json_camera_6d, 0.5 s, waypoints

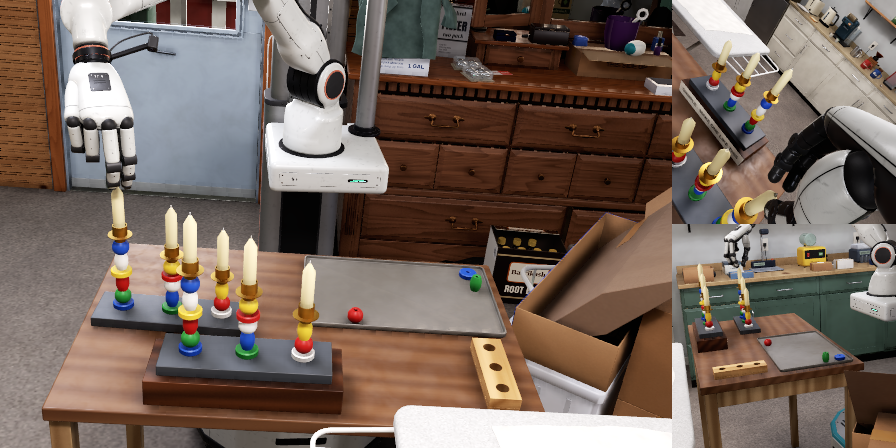R -389 -88 1388, -7 90 44, 37 43 -82, 19, tips 21 46 177, 34 86 178, 9 86 178, -14 61 80, -31 59 73. Camera 874, 8 -89 -45
{"arm": {"position": [-0.389, -0.088, 1.388], "rotation": [0.928, -0.105, 0.358, 0.367, 0.431, -0.824], "gripper": 0.019, "thumb": [0.021, 0.046, 0.177], "index": [0.034, 0.086, 0.178], "middle": [0.009, 0.086, 0.178], "ring": [-0.014, 0.061, 0.080], "little": [-0.031, 0.059, 0.073]}}

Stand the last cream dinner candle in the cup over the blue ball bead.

{"arm": {"position": [-0.360, -0.154, 1.411], "rotation": [0.928, -0.106, 0.358, 0.367, 0.432, -0.824], "gripper": 0.035, "thumb": [0.022, 0.038, 0.177], "index": [0.034, 0.095, 0.178], "middle": [0.009, 0.094, 0.178], "ring": [-0.014, 0.057, 0.092], "little": [-0.030, 0.057, 0.082]}}
